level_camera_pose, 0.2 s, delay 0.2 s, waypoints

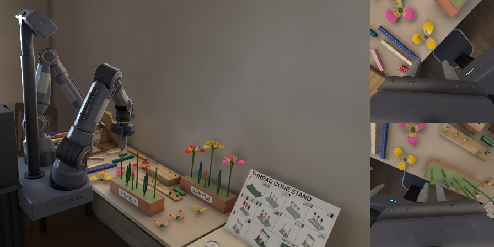R -270 671 1647, 0 100 -1, 96 0 -29, 17. L -462 743 1719, 10 99 -1, -13 0 -99, 56. Base. Camera 925, 2 30 95, 100 -8 0
R432668662500600499596500471017 L384686680510599499487500401056 B500500500

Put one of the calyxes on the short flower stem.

R432669662500600499596500472013 L384686680510599498487499401056 B500501500
